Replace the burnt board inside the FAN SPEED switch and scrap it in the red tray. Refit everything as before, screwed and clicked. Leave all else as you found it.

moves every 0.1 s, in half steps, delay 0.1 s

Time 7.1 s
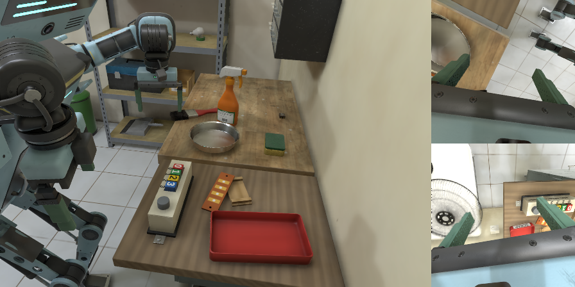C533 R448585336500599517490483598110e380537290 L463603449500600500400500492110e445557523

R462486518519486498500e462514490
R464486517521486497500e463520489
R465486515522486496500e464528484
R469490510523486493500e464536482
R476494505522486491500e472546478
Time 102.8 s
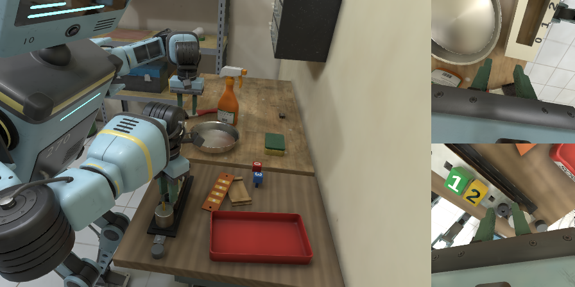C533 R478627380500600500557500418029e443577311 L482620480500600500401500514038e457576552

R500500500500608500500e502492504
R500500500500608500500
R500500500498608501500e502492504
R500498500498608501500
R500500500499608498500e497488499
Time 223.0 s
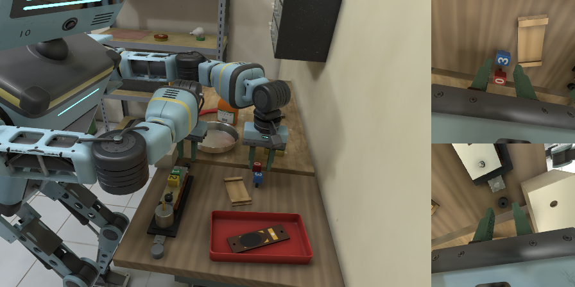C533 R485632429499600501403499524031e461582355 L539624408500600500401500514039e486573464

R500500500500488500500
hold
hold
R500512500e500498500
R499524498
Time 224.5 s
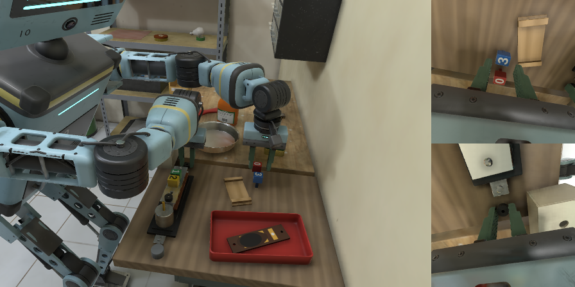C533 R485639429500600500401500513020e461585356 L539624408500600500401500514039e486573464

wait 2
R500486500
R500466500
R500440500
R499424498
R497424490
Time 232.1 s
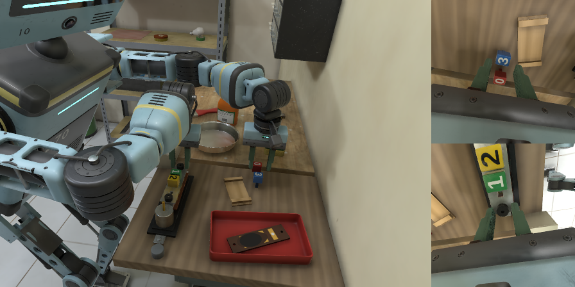C533 R482627411500600500400500498029e457581338 L539624408500600500401500514039e486573464

R500500500500392500500
R500500500500392500500e500496500
R500500500501392502500
R500500500501392502500
R500500500500392500500
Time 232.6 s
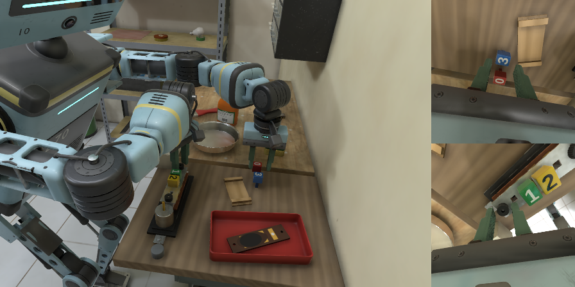C533 R482627411500600500449500414029e457580338 L539624408500600500401500514039e486573464

R500500500500392500500e500496500
R500500500500392500500
R500500500500392500500
R500500500501392502500
R500500500501392502500e500496500
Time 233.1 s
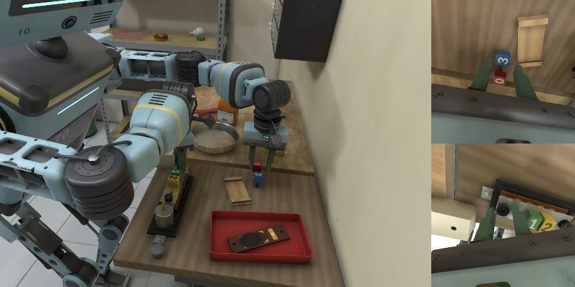C533 R482627411500600500556500417029e458581338 L539624408500600500401500514039e486573464

R500500500500398500500
R499500498502436499500
hold
R502500499500498500500
R501500502500500500487
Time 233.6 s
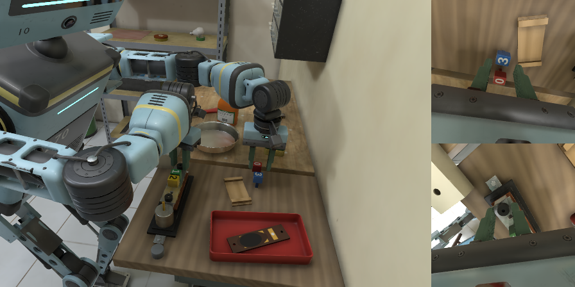C533 R482627411500600500589500454029e457580338 L539624408500600500401500514039e486573464

hold
hold
hold
R500500500500508500495
R500500500500546500500
R500500500500586500500e501498502
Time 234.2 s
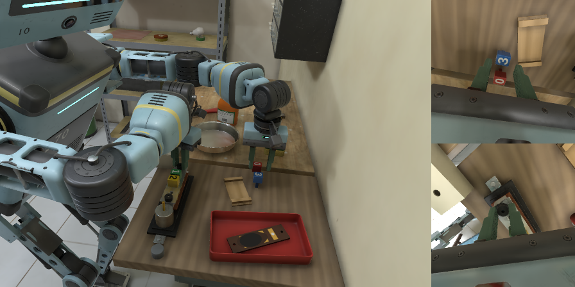C533 R482627411500600500585500448020e457581338 L539624408500600500401500514039e486573464

R500500500500604500500
R500500500500608500500
R500500500500608500500e501498502
R500500500500608500500
R500500500500608500500
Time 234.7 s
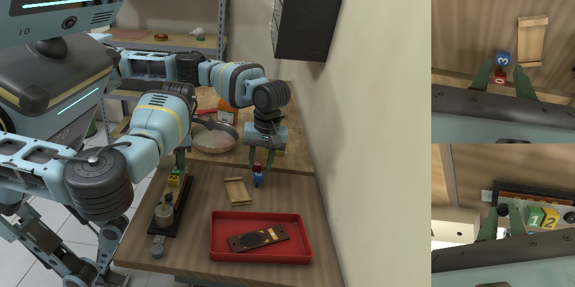C533 R482627411500600500503500400020e457581338 L539624408500600500401500514039e486573464

R500500500498608501500e501496502
R500500500498608501500
R500500500499610498500
R499500498499610498500
R499500498498608501500e500496500
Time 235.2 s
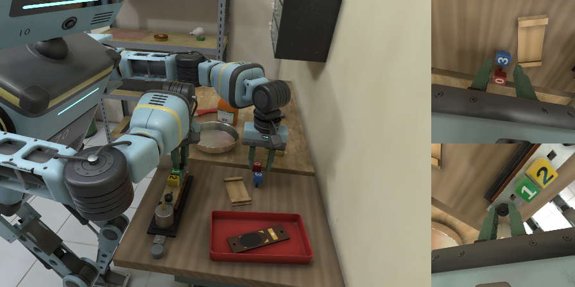C533 R482627411500600500422500437020e457581338 L539624408500600500401500514039e486573464

R499500498500608500500
R499500498500608500500
R499500498498608501500
R499500498498608501500e501496502
R499500498500608500500
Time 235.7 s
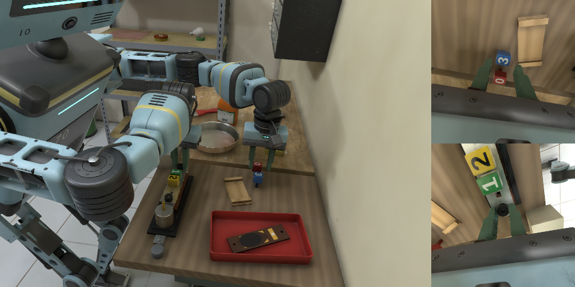C533 R482627411500600500406500534020e457581338 L539624408500600500401500514039e486573464

R499500498500608500500
R497500499500610500500
R497500499498610501500e500496500
R497500499498608501500
R497500499500608500500
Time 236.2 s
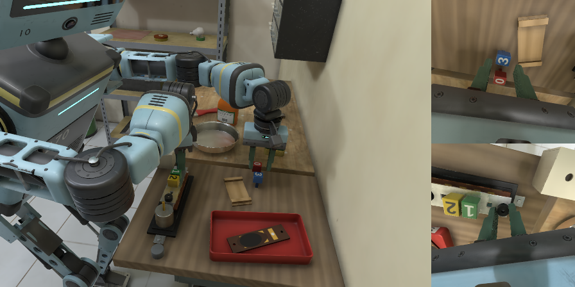C533 R482627411500600500481500598020e457581338 L539624408500600500401500514039e486573464

R497500499500608500500
R497500499500608500500e500496500
R498500501500608500500
R498500501500608500500
R498500501500608500500
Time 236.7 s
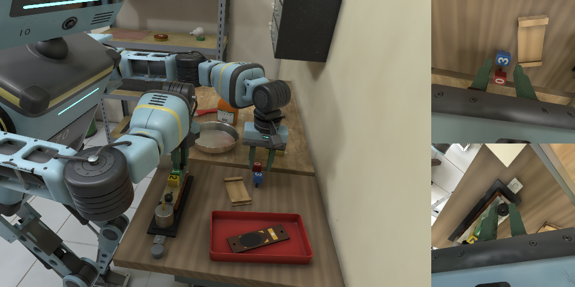C533 R482627411500600500581500559020e457581338 L539624408500600500401500514039e486573464

R498500501500600500500e500496500
R498500501500562500500
R498500501500522500500
hold
hold
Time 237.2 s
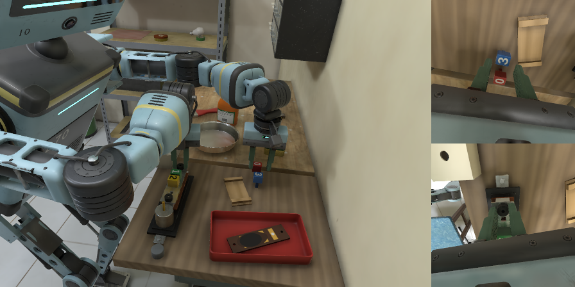C533 R482627411500600500600500504020e457581338 L539624408500600500401500514039e486573464

R498500501500500500510
R498500501500500500509
hold
hold
R502500499500492500500
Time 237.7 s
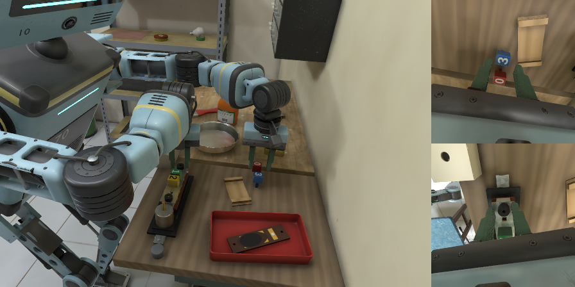C533 R482627411500600500600500504029e457581338 L539624408500600500401500514039e486573464

R502500499500454500500
R500500500500412500500
R500500500500394500500
R500500500500392500500e500496500
R500500500501392502500
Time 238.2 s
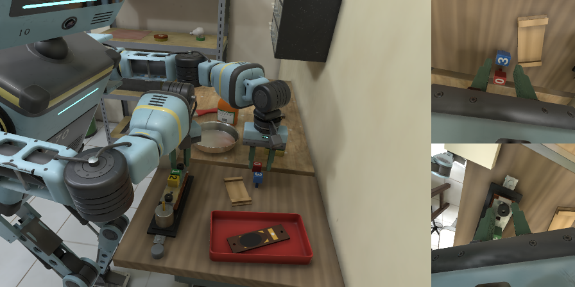C533 R482627411500600500577500564029e457581338 L539624408500600500401500514039e486573464

R500498500501392502500
R500500500500392500500
R500500500500392500500e500494500
R500500500500392500500
R500500500500392500500
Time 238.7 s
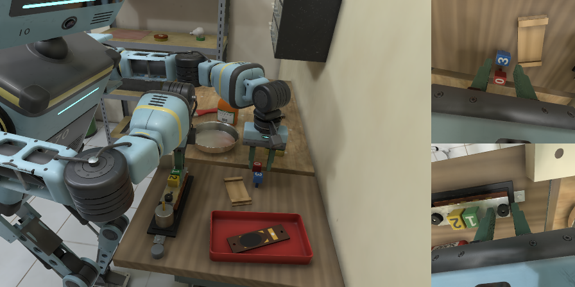C533 R482627411500600500496500600029e457581338 L539624408500600500401500514039e486573464

R500500500500392500500
R500500500500392500500
R500500500500392500500e501494502
R500500500500392500500
R500500500500392500500
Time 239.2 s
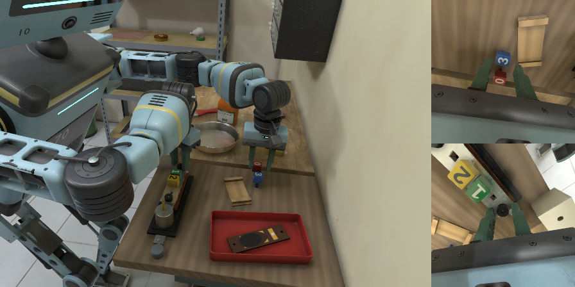C533 R482627411500600500408500539029e457580338 L539624408500600500401500514039e486573464

R500500500501390502500
R500500500500390500500e500496500
R500500500500392500500
R500500500500392500500
R500500500500392500500
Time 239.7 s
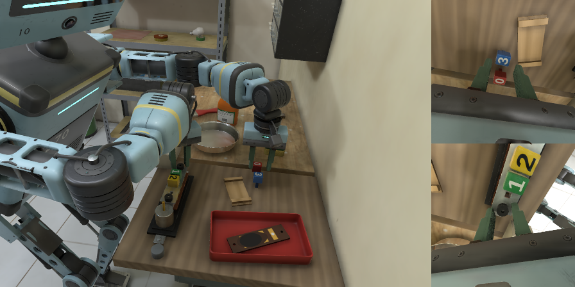C533 R482627411500600500419500441029e457581338 L539624408500600500401500514039e486573464

R500500500500392500500e501496502
R500500500500392500500
R500500500501392502500
R500500500501392502500
R500500500500392500500e500496500
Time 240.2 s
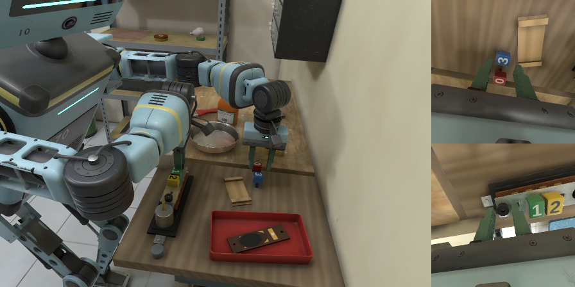C533 R482627411500600500509500400029e457581338 L539624408500600500401500514039e486573464

R500500500500392500500
R500500500500392500500
R500500500501398502500
R500500500501436502500
hold
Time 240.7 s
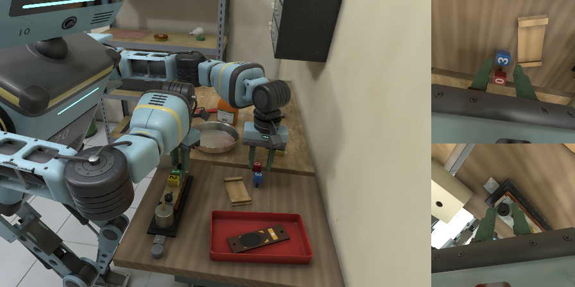C533 R482627411500600500584500445029e458581338 L539624408500600500401500514039e486573464

hold
R500500500500500500487
hold
hold
hold
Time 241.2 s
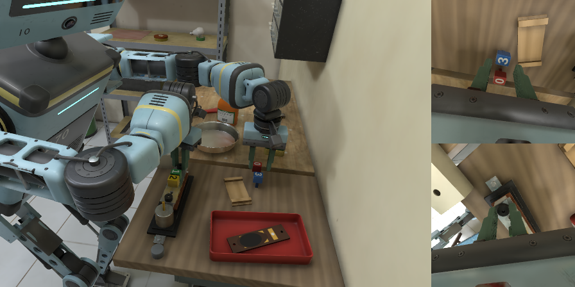C533 R482627411500600500589500454020e458581338 L539624408500600500401500514039e486573464

R500500500500508500500e500492500
R500500500500546500495e500492500
R500500500499586498500
R500500500499604498500
R500500500499608498500
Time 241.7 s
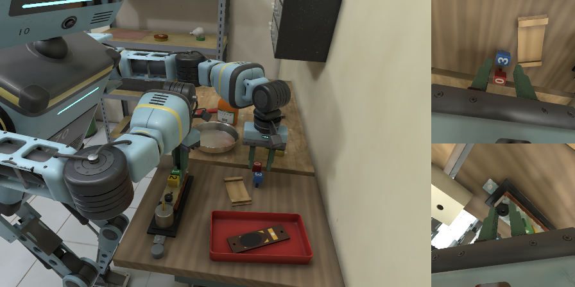C533 R482627411500600500561500420020e457581338 L539624408500600500401500514039e486573464

R500500500499608498500e500496500
R500500500500608500500
R500500500500608500500
R500500500500610500500e501498502
R500500500500610500500
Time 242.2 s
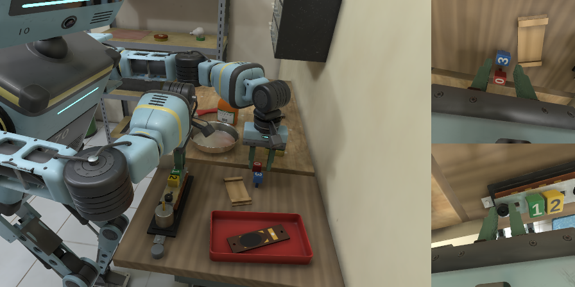C533 R482627411500600500473500404020e457581338 L539624408500600500401500514039e486573464

R500500500497608499500
R500500500497608499500
R500500500500608500500e501496502
R499500498500608500500
R499500498500608500500
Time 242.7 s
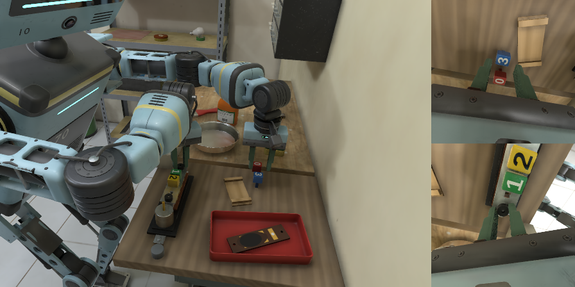C533 R482627411500600500401500484020e457580338 L539624408500600500401500514039e486573464

R499500498500608500500
R500500500500608500500e501496502
R500500500499608498500
R499500498499610498500
R499500498500610500500
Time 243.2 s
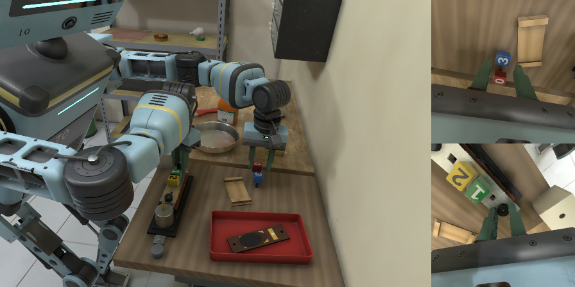C533 R482627411500600500435500576020e457581338 L539624408500600500401500514039e486573464

R497500499498608501500e501496502
R498500501498608501500
R498500501500608500500
R500500500500608500500
R499500498500608500500e500496500
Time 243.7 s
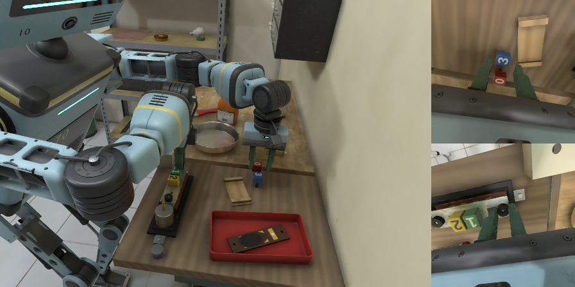C533 R482627411500600500532500595020e457581338 L539624408500600500401500514039e486573464

R497500499500608500500
R498500501500608500500
R498500501500608500500
R498500501499602498500e500496500
R500500500500564500500
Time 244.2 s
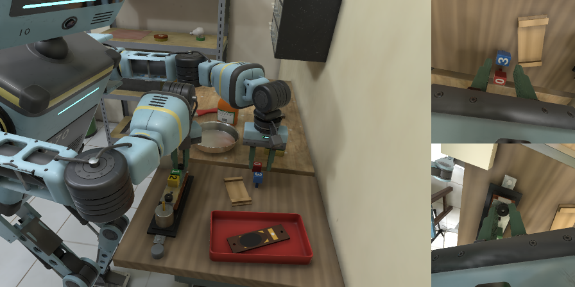C533 R482627411500600500597500522020e457581338 L539624408500600500401500514039e486573464

hold
hold
R498500501498500501500
hold
hold
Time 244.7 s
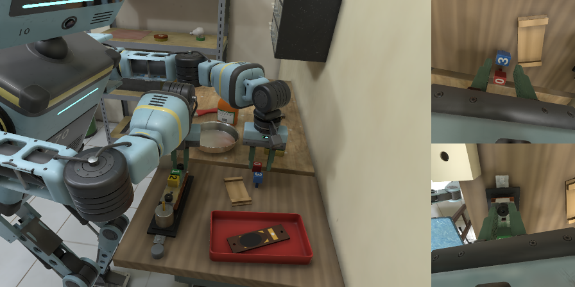C533 R482627411500600500600500504020e457581338 L539624408500600500401500514039e486573464

R500500500500500500510
R500500500500500500509
hold
hold
R500500500500492500500
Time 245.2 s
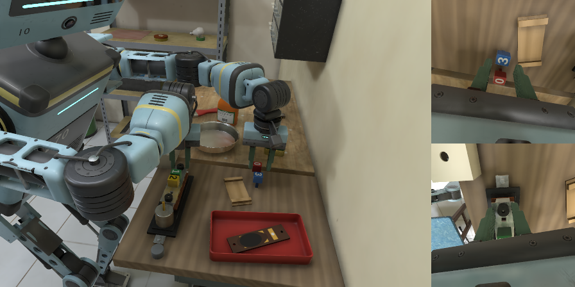C533 R482627411500600500600500504029e457581338 L539624408500600500401500514039e486573464

R500500500500454500500
R500500500501414502500
R500500500501396502500
R500500500500392500500e500496500
R500500500500390500500
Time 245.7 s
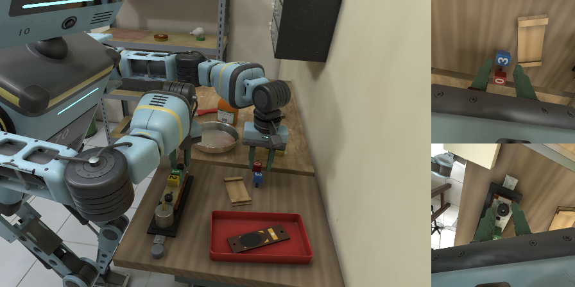C533 R482627411500600500578500563029e457581338 L539624408500600500401500514039e486573464

R499500498501392502500
R500500500501392502500
R500500500500392500500e500494500
R500500500500392500500
R500500500500392500500
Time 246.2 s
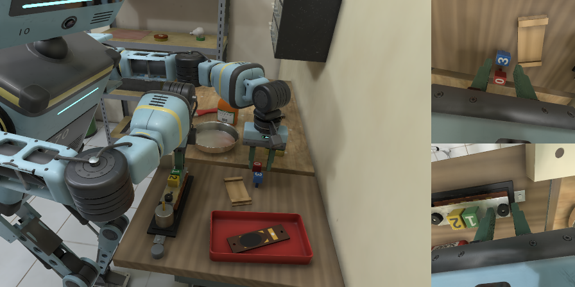C533 R482627411500600500486500599029e457581338 L539624408500600500401500514039e486573464

R500500500501392502500
R500500500501392502500e500498500
R500500500500392500500
R500500500500392500500
R500500500500392500500
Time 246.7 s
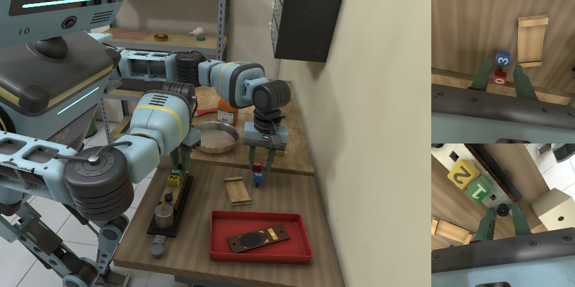C533 R482627411500600500412500548029e457581338 L539624408500600500401500514039e486573464

R500500500500390500500e500494500
R500500500501390502500
R500500500501392502500
R500500500500392500500
R500500500500392500500e500496496
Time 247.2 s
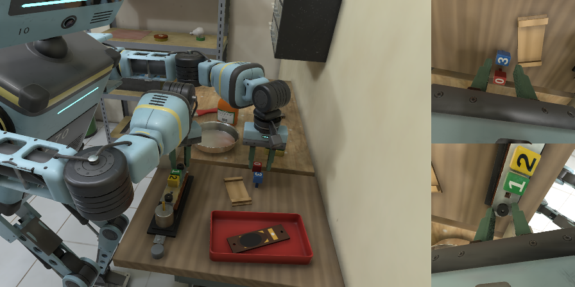C533 R482627411500600500414500450029e457581338 L539624408500600500401500514039e486573464

R500500500500392500500
R500498500500392500500
R500498500501392502500
R500502500501392502500e498498496
R500502500500392500500
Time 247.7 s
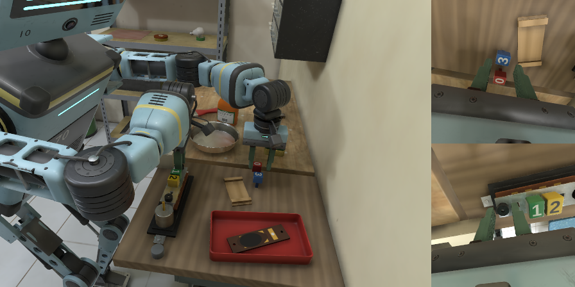C533 R482627411500600500498500400029e458581338 L539624408500600500401500514039e486573464

R500500500500392500500
R500500500501392502500
R500500500501400502500e499496498
R500500500500436500500
hold
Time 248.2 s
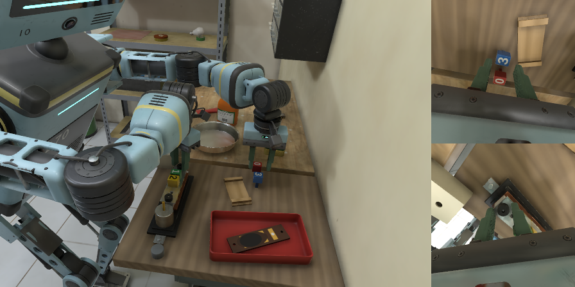C533 R482627411500600500586500450029e458580338 L539624408500600500401500514039e486573464

hold
R500500500500500500487
hold
hold
hold
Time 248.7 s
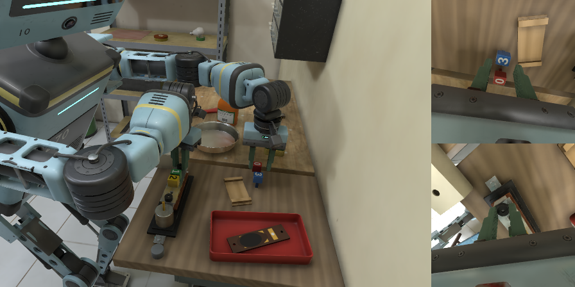C533 R482627411500600500589500454020e458580338 L539624408500600500401500514039e486573464

R500500500500508500500
R500500500500546500495
R500500500500588500500
R500500500500604500500
R500500500500608500500e500496500
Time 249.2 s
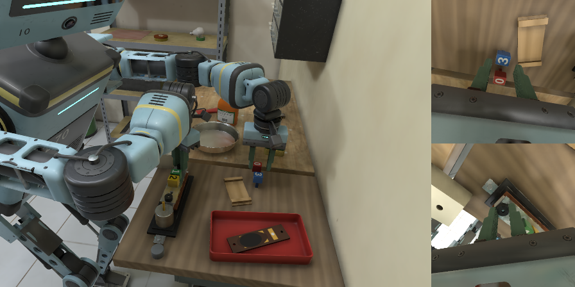C533 R482627411500600500568500426020e458581338 L539624408500600500401500514039e486573464

R500500500499608498500
R500500500499608498500
R500500500499608498500
R500500500500608500500e500496500
R500500500500608500500
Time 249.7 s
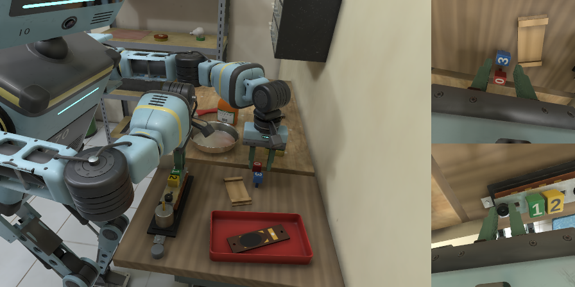C533 R482627411500600500473500404020e457581338 L539624408500600500401500514039e486573464

R500500500500610500500
R499500498500610500500
R499500498500608500500e501496502
R499500498497608499500
R499500498497608499500
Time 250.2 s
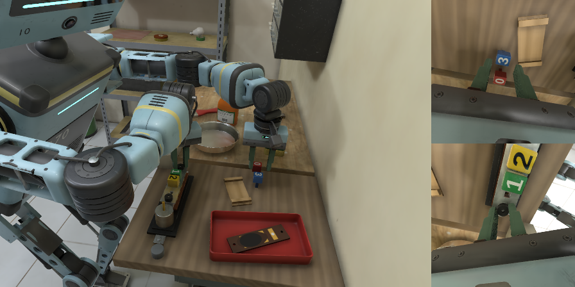C533 R482627411500600500401500484020e457580338 L539624408500600500401500514039e486573464

R499500498500608500500
R499500498500608500500e500498500
R499500498500608500500
R497500499500608500500
R497500499498608501500e500498500
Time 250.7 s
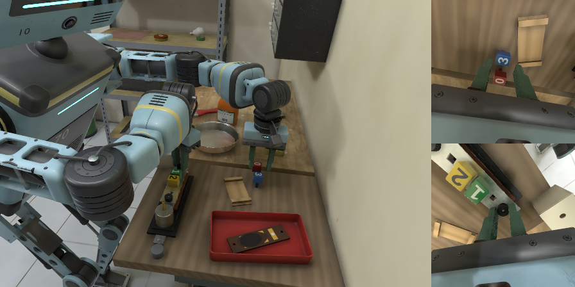C533 R482627411500600500428500569020e457581338 L539624408500600500401500514039e486573464

R497500499498608501500
R497500499498608501500
R497500499500608500500
R497500499500610500500e501496502
R497500499498610501500
